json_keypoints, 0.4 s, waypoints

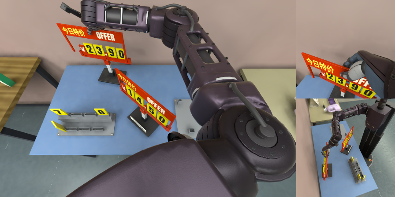R 697 -76 355, 41 41 -81, 75 -66 4, 1, tips 12 32 104, 18 46 105, 2 46 106, -10 58 102, -23 60 92. Base. Camera 109 -35 696, 42 -24 -88, -50 -87 0
{"arm": {"points": [647.4, -124.7, 452.6, 688.8, -68.6, 354.3, 704.8, -82.8, 355.3], "thumb": [11.8, 32.2, 104.5], "index": [18.1, 46.2, 105.2], "middle": [2.3, 46.0, 105.6], "ring": [-10.5, 58.4, 102.1], "little": [-23.5, 59.9, 92.1]}, "base": [0.0, 0.0, 0.000]}

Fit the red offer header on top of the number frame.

{"arm": {"points": [662.5, -137.3, 450.3, 704.6, -82.9, 351.5, 719.2, -96.5, 352.3], "thumb": [11.8, 45.0, 99.8], "index": [17.4, 39.6, 102.8], "middle": [3.2, 39.7, 102.7], "ring": [-10.5, 58.3, 102.1], "little": [-23.4, 59.7, 92.1]}, "base": [0.0, 0.1, 0.000]}
